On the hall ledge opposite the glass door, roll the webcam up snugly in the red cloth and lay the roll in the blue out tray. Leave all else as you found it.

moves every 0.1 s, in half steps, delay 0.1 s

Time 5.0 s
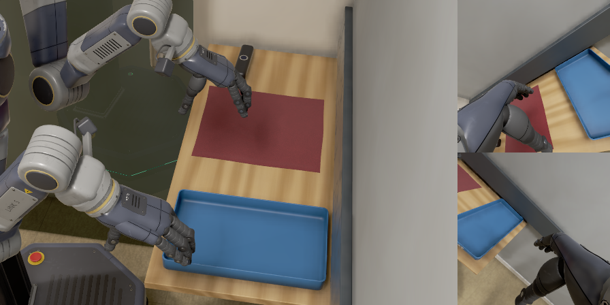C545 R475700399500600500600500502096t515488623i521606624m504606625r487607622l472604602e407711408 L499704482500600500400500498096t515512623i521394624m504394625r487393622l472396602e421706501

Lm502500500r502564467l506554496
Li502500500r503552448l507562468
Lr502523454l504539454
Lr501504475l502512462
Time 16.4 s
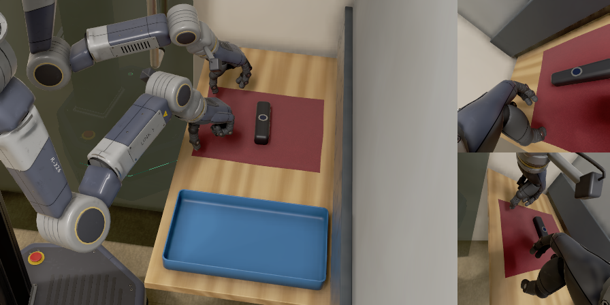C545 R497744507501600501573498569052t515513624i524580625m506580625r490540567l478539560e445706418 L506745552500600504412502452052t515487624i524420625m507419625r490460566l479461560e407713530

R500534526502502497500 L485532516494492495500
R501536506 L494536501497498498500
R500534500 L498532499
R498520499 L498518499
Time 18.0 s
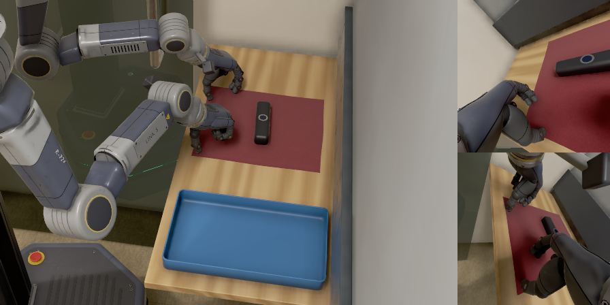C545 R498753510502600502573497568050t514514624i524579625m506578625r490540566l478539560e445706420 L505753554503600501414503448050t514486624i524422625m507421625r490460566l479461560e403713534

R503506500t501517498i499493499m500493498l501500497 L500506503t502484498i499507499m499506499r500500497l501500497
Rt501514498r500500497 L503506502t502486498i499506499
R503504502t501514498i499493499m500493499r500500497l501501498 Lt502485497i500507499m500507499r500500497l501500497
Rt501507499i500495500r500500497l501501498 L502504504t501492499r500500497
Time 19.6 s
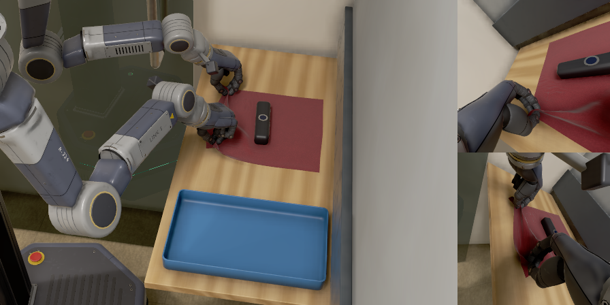C545 R500754512503600503573496568000t516544620i523557624m506557623r490542556l478542551e446706421 L507754556504600501414504448000t516456620i523443623m506442623r490458556l478459551e405713532

R498508499t501506498i500496499m500496499r500501499 Lt500495498i499504499m500503499
Ri500496499 Lt500494498
Rt501507498i500496499m499496499
hold
Ri499495499 Li500504499m499503499
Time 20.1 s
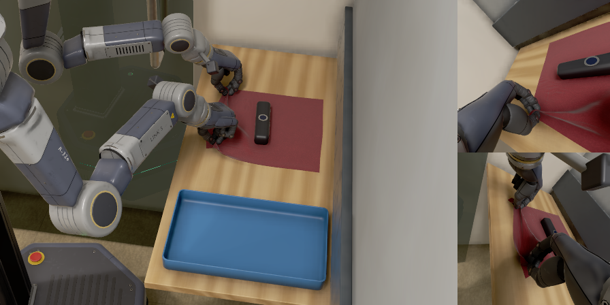C545 R500754512503600503573496568000t516544621i523556624m506555623r490543556l478542551e447706421 L507754556504600501414504448000t516456621i523444623m506444623r490457556l478458551e405713532

Rt501508497m500496498
R497506498 L498504499
R502490494 L501488496
R508472493 L505470491
R516454492i499494498 L510454487t501493498i499505499
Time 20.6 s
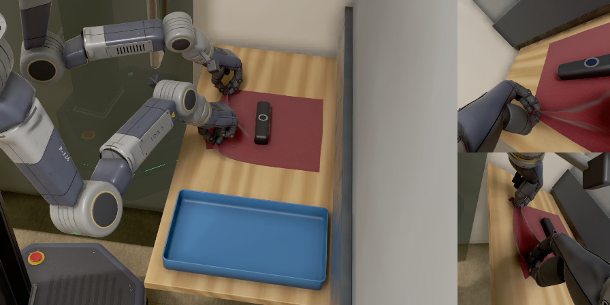C545 R501751512503600502573497568000t516544621i523556624m506554623r490543556l478542551e448705421 L508751555503600501414503448000t516456621i523444624m505444623r490457556l478458551e407714531

R517450491t501509497 L517448485
R530450491 L529448485
R545454492 L541454486t501492497i499506498m500504499
R556462490m500495499 L552464485
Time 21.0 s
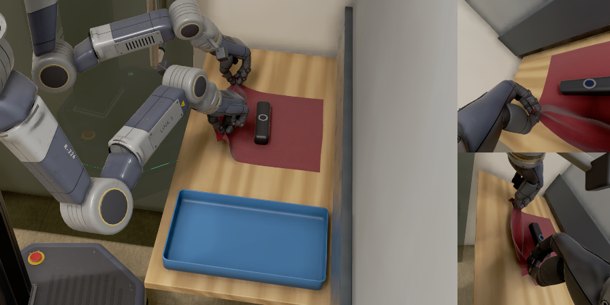C545 R508741510503600502573497568000t516544622i523556625m506554623r490543556l478542551e454702421 L514740552503600501414503448000t516456622i523444624m505444623r490457556l478458551e417713522

R564472489 L562472485
R567486489m500495498e543468503 L568484487
R567496489t501510497i499493498 L567496489
R563508488t501510496 L561508490
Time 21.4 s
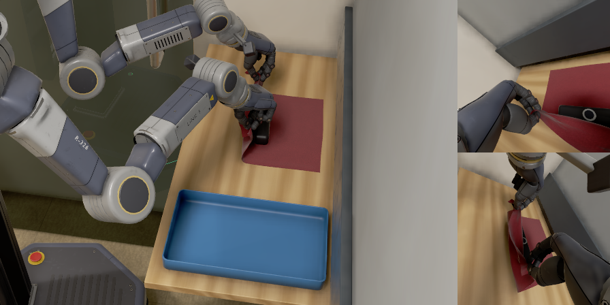C545 R523737507502600502573497568000t516544622i523556625m506554624r490543556l478542551e463695422 L529737549502600501414503449000t516456622i523444624m506445623r490457556l478458551e433708513

R555518492 L556518490
R545528492t501510496i499492497m499494497 L546526490501500498500
R536534493 L536532493
R524534496 L524534496
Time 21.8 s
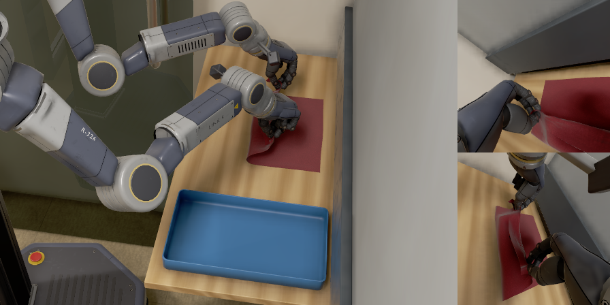C545 R533742506502600502573497568000t516544622i523556625m506554624r490543556l478542551e466692424 L539742547502600502414503449000t516456622i523444624m506445623r490457556l478458551e441705511

R515532497 L515532497
R510532497 L510532497
R507528498 L507528498
R501516498t500504498i499497499m500499499r500499502l500499501 L503516500t500498499i499502499m501500500r499501502l500501501
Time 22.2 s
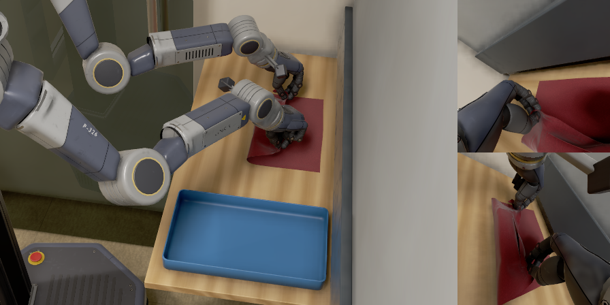C545 R537750505502600502573497568000t516544622i524555625m505553624r490543556l478542551e467692426 L543749547503600502414503449000t516456622i523444624m506445623r490457556l478458551e443703512

Rt500491501i500506500m501508501r500498506l501498505 Lt499509501i500494500m501493501r500501503l501502505
Rt499483502i500511500m501513501r500497507l501497506 Lt499516503i501489501m501489502r500503508l501503506
Rt499482502i500512500m501513501r500499507l501498506 Lt499517503i501489502m500489502r500501505l501501507
R498500499i500508501l500499504
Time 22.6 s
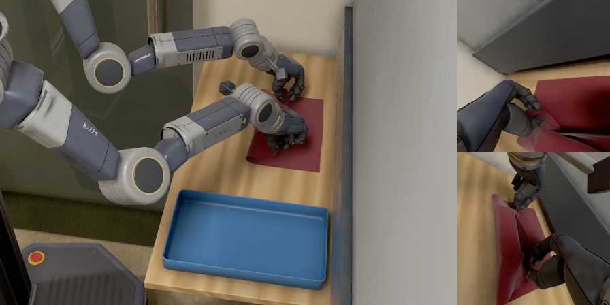C545 R537751505503600502573497568014t515534624i523562625m506563625r490540562l479539556e466692427 L544751547503600502414503449015t515466624i524437625m507437625r490459561l479461556e444703512

Rt500496501i500503501r500501503l500500502 Lt500505500i500498500r500500502
Rt500499500r500500502l500500502 Lr500500502
Lr500500502l500500501
Lr500500502
R497494500t500497500i500502499m500502500 L496496499t500505500i500496500m500496500
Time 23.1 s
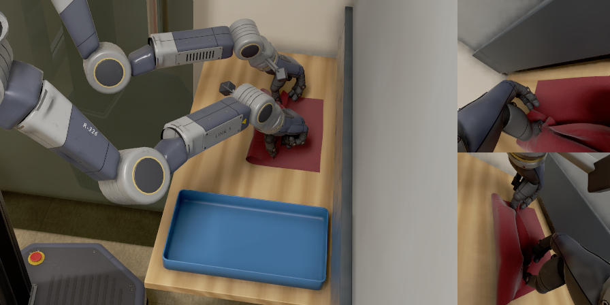C545 R537751505503600502573497568027t515526624i523568626m507568625r490540566l478539560e466692427 L544751547503600502414503449026t515473624i524433625m506432625r490459565l479461559e444703512

R497476500 L497478498t500516500i500487500m500488500r500501501e507494491
R497454498t500498500i500502500 L498460499t501519500i500486500m500487500
R496442495 L498446499t501517500i500490500
R493440489t500496500i500505500m500505500e511488483 L495444496500502500500t501507500
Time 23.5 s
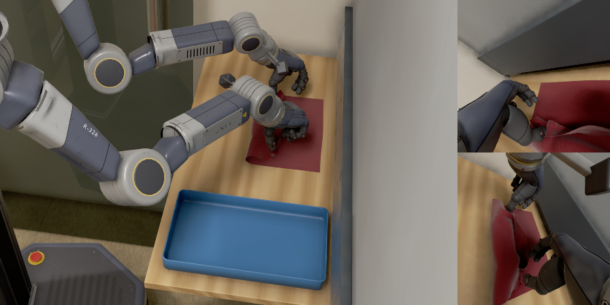C545 R537743505503600502573497568031t515524624i523570625m507570625r490540566l478539560e467691425 L543743547503600502414503448056t515491624i524420625m506420626r490460566l479461560e444702510

R479452466t500488500i500511500m500512500e495502461 L484458485501514498500t500498500
R465466435499498502500 L470476474502528494500
R451476413 L457490464503540492500t499496500
R444478403 L452498457505546491500
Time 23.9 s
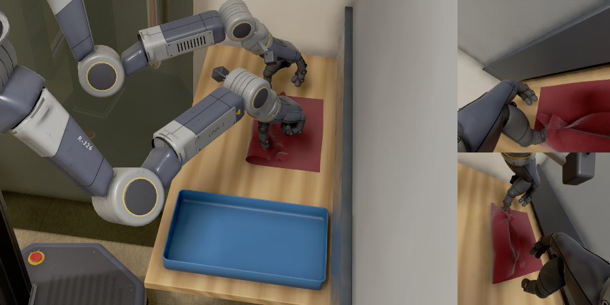C545 R530734493502600502573497568053t515513624i524580625m507581625r490540566l478539560e461695413 L538737542507600503406507466056t515489624i524419625m506419626r490460566l479461560e437706512

R443480400i500501500 L450504456503548490500
R443482400 L451504459500548490500t500499500
R443482400498498503500e424526458 L455506463499544492500
R445482401e425522467 L460504466498538493500
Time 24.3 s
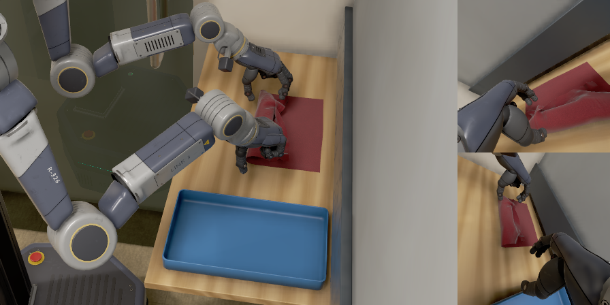C545 R518730471502600502573497569055t515512624i524581625m507582625r490540566l478539560e443703402 L528738532515599501401515501054t515488624i524419625m506419626r490460566l479461560e421712521

R445482401e419522480 L471502475499528494500
R443482400e419522493 L483502486500516497500
R443482400 L492500494498506499500
R443482400498498503500
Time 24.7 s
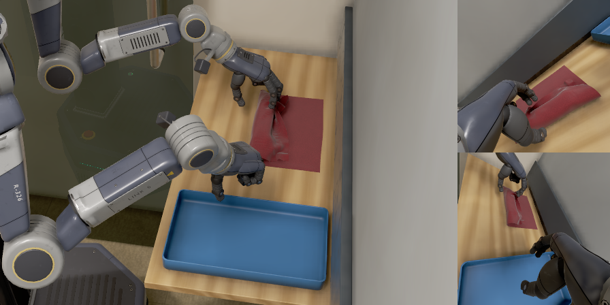C545 R507726449502600502573497569055t515512624i524581625m507582625r490540566l478539560e425708401 L524739528517598498403518515054t515488624i524419625m506419626r490460566l479461560e417713524

R442482402
R444482403 L499500502500500500500
R445482404
R449484409
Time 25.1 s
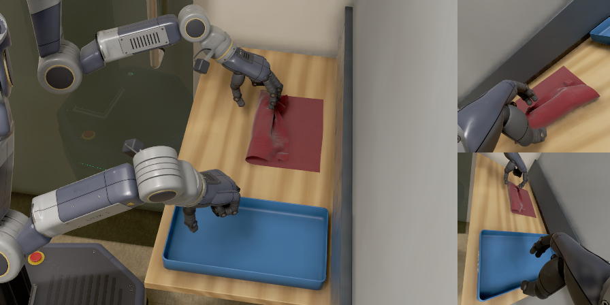C545 R495722427501600501572498569055t515512624i524581625m507582625r490540566l478539560e413711406 L524739529518598498403518515054t515488624i524419625m506419626r490460566l479461560e417713524

R462488432498498503500e483496489
R475492458e491494483
R482496471e494496488
R488496480
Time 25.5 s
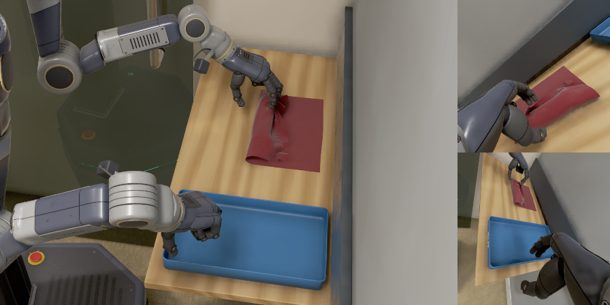C545 R489720416500600500571500570055t515512624i524581625m507582625r490540566l478539560e410710405 L524739529517598498403518515054t515488624i524419625m506419626r490460566l479461560e417713524

R493498489
hold
hold
hold
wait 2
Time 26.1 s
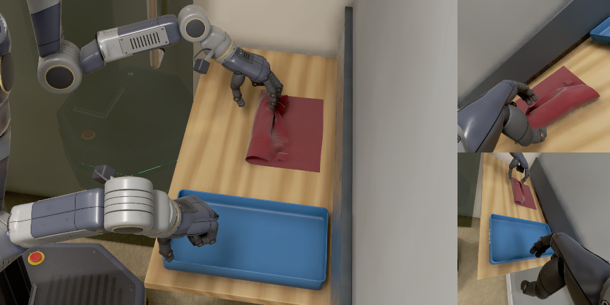C545 R488719414500600500571500570055t515512624i524581625m507582625r490540566l478539560e409710405 L524739529517598498403518515054t515488624i524419625m506419626r490460566l479461560e417713524

L499500502
hold
R499498502
L497500500
hold
L497502500t500501500i500499500m500499500
L497518500497500490500
L494536501496502482500
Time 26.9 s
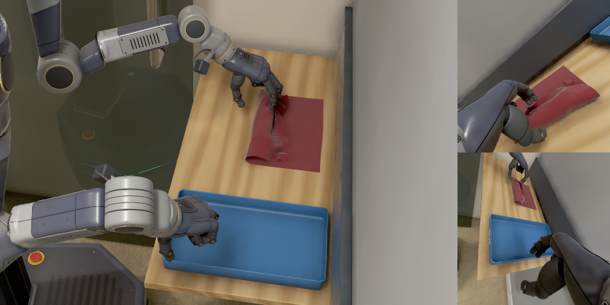C545 R488719414500600500571500570055t515512624i524581625m507582625r490540566l478539560e410710405 L524739528519598497403519515055t515488624i524418625m506418626r490460566l479461560e416713524

L497538500
L506530499500500497500
L520520498501500511500
L526514495504500524500t500495500i500504500m500505500
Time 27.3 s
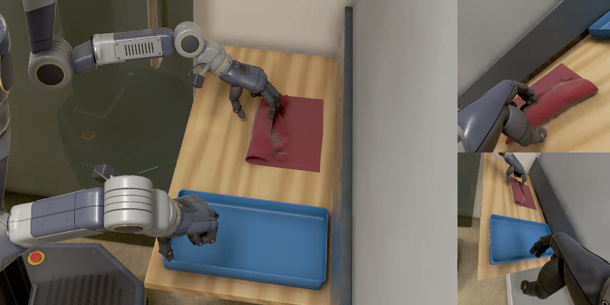C545 R488719415500600500571500570055t515512624i524581625m507582625r490540566l478539560e410710405 L526748528522598497404522516056t515489624i524418625m506418626r490460566l479461560e414713526

L522508494503500525500i500505500
L513504500504498521500t500495500i500505500m500505500
R496498502 L504500501503498512500t500496500i500505500m500506500
Lt500496500i500505500m500506500
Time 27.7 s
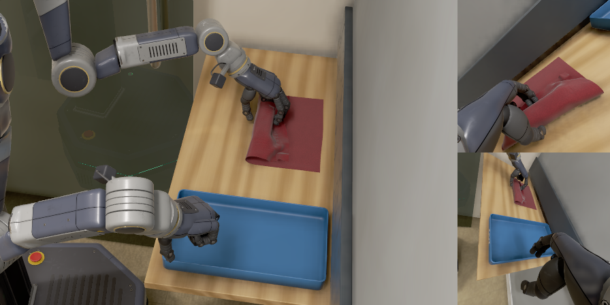C545 R488719414500600500571500570055t515512624i524581625m507582625r490540566l478539560e410710405 L529749528506600499401506515045t515484624i524423625m506424626r490460566l479461560e426711519

L497500500t500496500i500505500m500506500
Lt500496500i500505500m500506500
Lt500496500i500505500m500506500
Lt500496500i500505500m500506499
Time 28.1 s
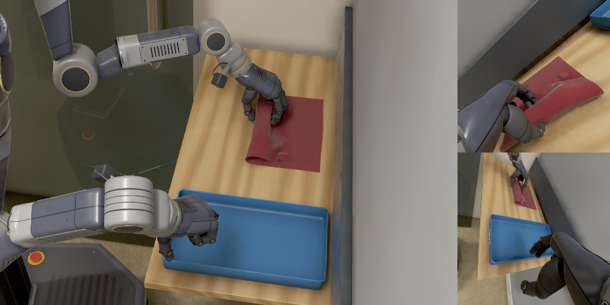C545 R488719415500600500571500570055t515512624i524581625m507582625r490540566l478539560e409710405 L529749528506600499401506515034t515480624i524430625m506431626r490460566l479461560e426711519

Lt500496500i500505500m500506499
L496498502500502503500t500495500i500506500m500507499
L493498502502502517500t500499500i500506500
L488498503504500534500i499507499m500507499e555480472
L485498503507498543500i499508499m500501499
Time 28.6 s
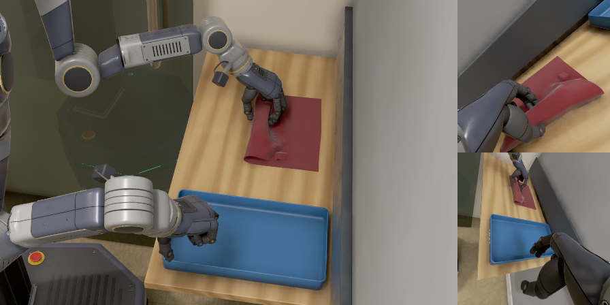C545 R488719415500600500571500570055t515512624i524581625m507582625r490540566l478539560e410710405 L528749528497600500401497516034t515483625i524434626m506434626r490460566l479461560e432709516

L483496502507500549500i499507499
L486498502508500552500i500507499
L490500503507500549500t501494499i500502499m500502500
L498500503507500543500i499499499m499500500
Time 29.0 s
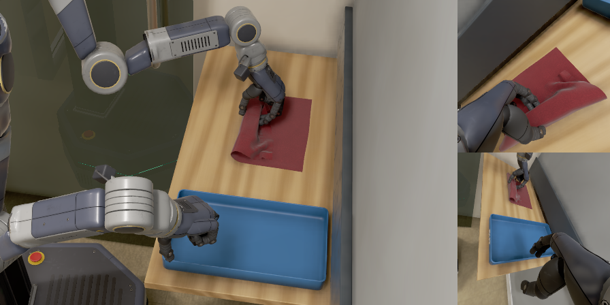C545 R488719414500600500571500570055t515512624i524581625m507582625r490540566l478539560e409710405 L524749528461592505409461514034t514484625i525436626m507434625r490460566l479461560e449701513

L504498501505500532500i499495499m500496500
L507496501t501501500i499487500m500488500
L508494499501500498500t500497500i500493500m500493500
L515494497499500494500t500505500i500489500m500490500
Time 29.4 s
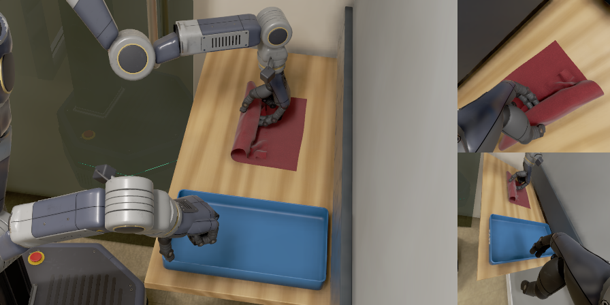C545 R488719415500600500571500570055t515512624i524581625m507582625r490540566l478539560e409710405 L524748528444583508418444513036t515481624i524430626m506430626r490460566l479461560e457696514

L526494495499500494500i500494500
L534494496499500489500
L532494497498500480500
L504490498495500468500t500501500
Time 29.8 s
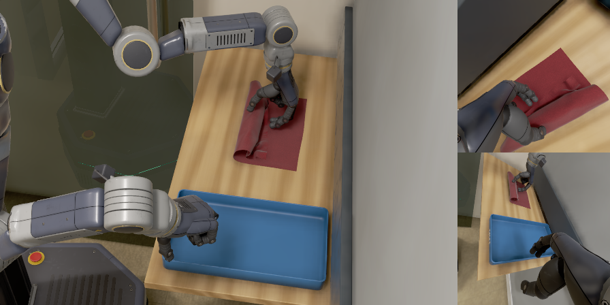C545 R488719415500600500571500570055t515512624i524581625m507582625r490540566l478539560e409710405 L531747527451587507414450513051t515486624i524420626m506420626r490460566l479461560e459694514

L472486503492500455500
L458492508493500451500
L461502508493500454500t500495500i500505500m500505500
L478512506492500458500
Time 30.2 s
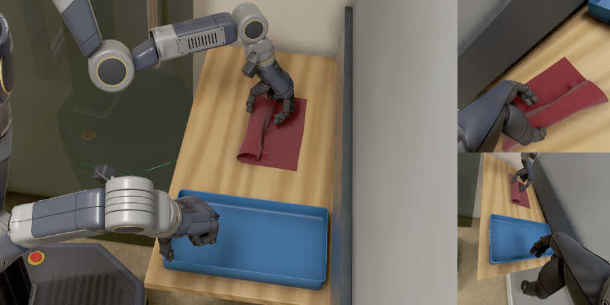C545 R488719414500600500571500570055t515512624i524581625m507582625r490540566l478539560e409710405 L528746528477597503404476515051t515486624i524420626m506420626r490460566l479461560e442704513

L493518502493500464500t500495500i500506500m500505500
L502514501495500474500t500496500i500506500m500506500
L502506501498500483500t500496500i500507500m500506500
L500502500499500492500t500496500i500507500m500506500
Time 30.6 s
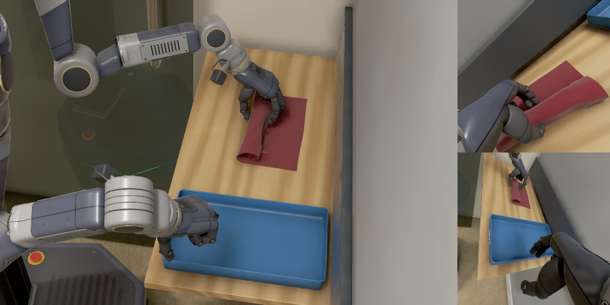C545 R488719415500600500571500570055t515512624i524581625m507582625r490540566l478539560e410710405 L527749528505600499401505515038t515481624i524427626m506427626r490460566l479461560e424712520

Lt500496500i500507500m500506500
Lt500495500i500507500m500506500
Lt500495500i500507500m500506500
Lt500494499i500507499m500506499
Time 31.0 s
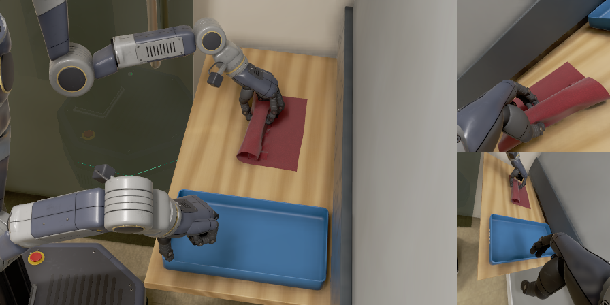C545 R488719415500600500571500570055t515512624i524581625m507582625r490540566l478539560e410710405 L527749528507600499401507515030t515479625i524435626m506433626r490460566l479461560e424712520

Lt500498499i500509499m500507499
Li499509499m500507499
Li499504499m500507499
Lt500496500m500507499
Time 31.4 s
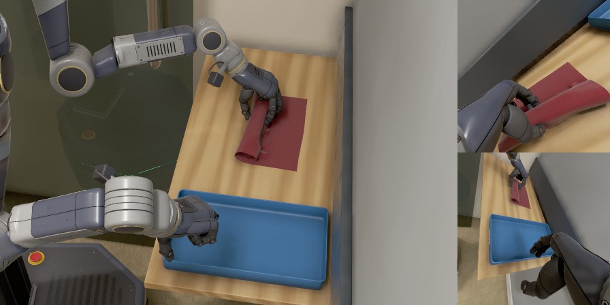C545 R488719415500600500571500570055t515512624i524581625m507582625r490540566l478539560e409710405 L527749528507600499401507515029t515483625i524439627m507437626r490460566l479461560e424712520

Lm500508499
Lt501494499i500504499m499503498
Lt501486498i499508498m499506497r500500499l500500499
Lt502479496i498511497m499509495r500500497l501500497
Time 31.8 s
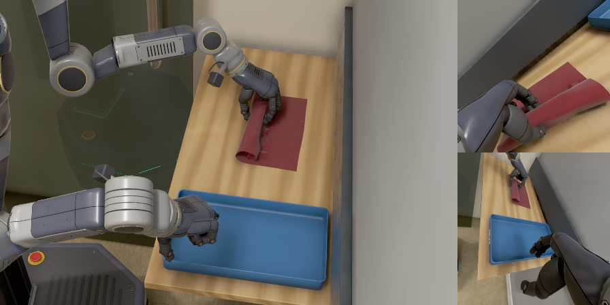C545 R488719415500600500571500570055t515512624i524581625m507582625r490540566l478539560e410710405 L527749528507600499401507515029t515484625i524440626m506439626r490460566l479461560e424712520

L496498502502500514500t502476495i498512496m499511495e529490479
L492496501505500532500r500500497
L490496500508500545500r500500497l501500497
L488496503507500549500m500510496
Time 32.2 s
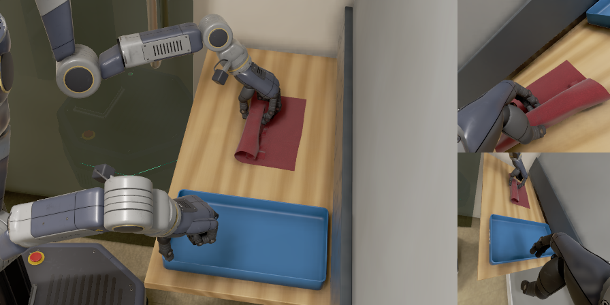C545 R488719415500600500571500570055t515512624i524581625m507582625r490540566l478539560e409710405 L526749528495600500401495516028t515484625i524441626m506440626r490460563l479461557e430710516

L489498504509500550500r500500497
L493500502509500550500l500500498
L499500502507500543500t501479496i498507497m500506496r500500499l500500499
L504500501506500535500t500484498i499500499m500500498r500500503l500500502
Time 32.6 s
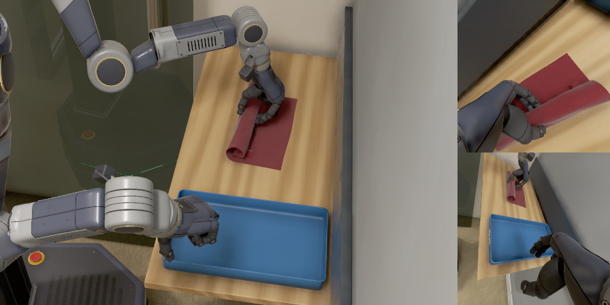C545 R488719415500600500571500570055t515512624i524581625m507582625r490540566l478539560e409710405 L523749528458591506410458514028t515483625i525441626m507440626r490460560l479461554e448701512

L506498499t500497499i500489499m500488499r500500504l500500505
L506494499500500500500t500492500i500493500m499494500l500500505
L514494498499500489500t500502500i499486499m499487500r500500502
L524494496498500486500t500508500i499486500m500488500r500500502l500500502
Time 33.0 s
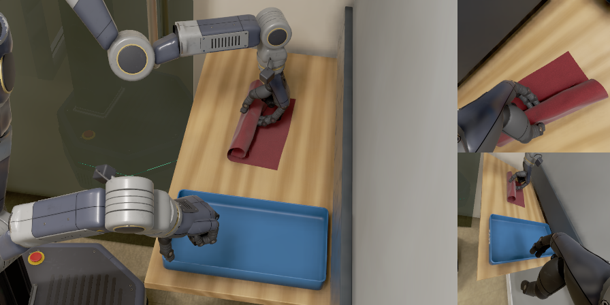C545 R488719415500600500571500570055t515512624i524581625m507582625r490540566l478539560e409710405 L524748528446584508417445513031t515478625i524432626m506431625r490460563l479461558e456696513

L531494496498500483500t500510500i499489500m500489500
L534494496496500476500t500506500m500496500r500500502
L508490499494500472500r500499501
L475486503495500471500
